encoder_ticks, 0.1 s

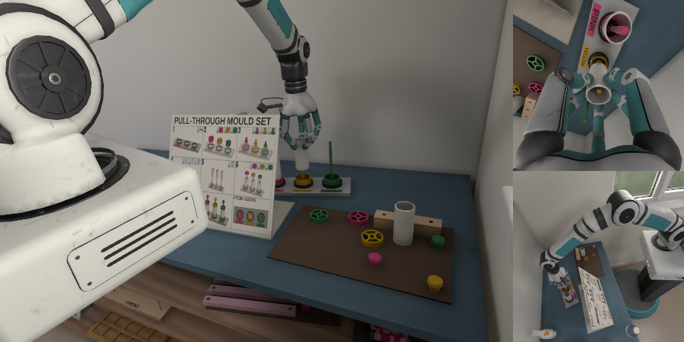R joints -16 58 70 0 51 22, 698 181 150, 0 0 -100, 100 -10 0, 33, tips 0 -25 146, 24 -8 146, 15 20 146, -14 20 146, -24 -8 146. Torso joints 684. Base. Camera -2 -375 495, 61 67 -42, 68 -72 -13
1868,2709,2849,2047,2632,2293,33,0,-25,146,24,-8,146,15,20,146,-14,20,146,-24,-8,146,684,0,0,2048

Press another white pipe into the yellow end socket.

1867,2739,2841,2048,2608,2294,19,0,-14,140,7,-4,137,5,6,138,-4,6,137,-9,-3,139,684,0,0,2048
